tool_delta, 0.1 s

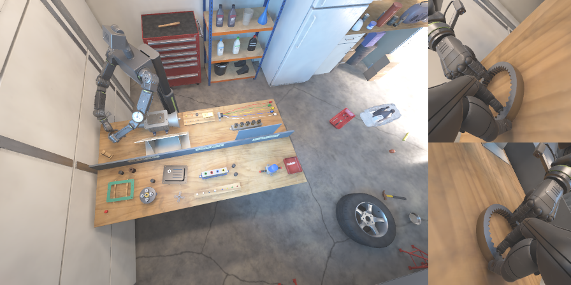R -938 1433 674, -16 98 -13, 62 -1 -79, 0, tips 13 30 104, 14 48 106, 6 38 52, -8 35 47, -18 35 43. L -870 1433 586, -17 98 -13, 62 0 -78, 1, tips 13 -28 104, 14 -46 105, 6 -38 53, -8 -35 47, -18 -35 43. Base. Camera 1447, 4 93 37, 100 -4 0

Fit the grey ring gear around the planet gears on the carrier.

R495500479500500500501t502523490i504475487m500500500r499501499l500499500 L496500479500500500499t503475489i505526486m500500500r499499499l501501500 B500500500
